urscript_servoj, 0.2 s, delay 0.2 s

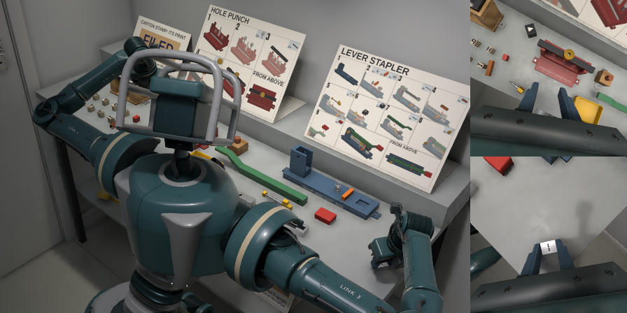R joints 77 97 -78 125 -79 67 -29, 357 -346 21, 24 32 -92, 82 -57 1, 29. L joints 92 95 -60 116 -90 99 34, 367 467 181, 40 10 -91, 24 -97 0, 40. Torso joints 258. Base. Camera -554 -658 966, 61 54 -58, 66 -75 1
servoj([1.3419, 1.6843, -1.3602, 2.1825, -1.3749, 1.1731, -0.5064]) # right
rq_move(188) # right
servoj([1.6099, 1.6582, -1.0468, 2.0282, -1.5699, 1.7286, 0.5932]) # left
rq_move(163) # left
set_torso([0.258])
set_base([0.000, 0.000, 0.0000])

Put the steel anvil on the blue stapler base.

servoj([1.3728, 1.5921, -1.2898, 2.1795, -1.4036, 1.2048, -0.2389]) # right
rq_move(255) # right
rq_move(165) # left
